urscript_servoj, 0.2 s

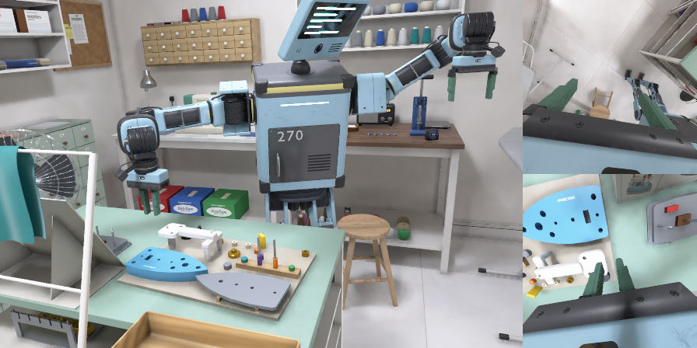R joints 95 76 -79 94 88 -92 42, 436 -505 1020, 0 0 -100, -42 -91 1, 23. L joints 25 118 9 103 122 -103 17, 315 485 1271, 0 0 -100, 0 -100 0, 110. Torso joints 491. Base. Camera 1521 -241 1460, -95 5 -31, 7 100 -5
servoj([1.6494, 1.3272, -1.3855, 1.6387, 1.5300, -1.6038, 0.7354]) # right
rq_move(202) # right
servoj([0.4413, 2.0550, 0.1630, 1.8023, 2.1336, -1.7929, 0.2905]) # left
rq_move(0) # left
set_torso([0.491])
set_base([0.000, 0.000, 0.0000])

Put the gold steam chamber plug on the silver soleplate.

servoj([1.6454, 1.2197, -1.3696, 1.6965, 1.5214, -1.6233, 0.8969]) # right
servoj([0.4427, 2.0546, 0.1630, 1.8021, 2.1343, -1.7933, 0.2905]) # left
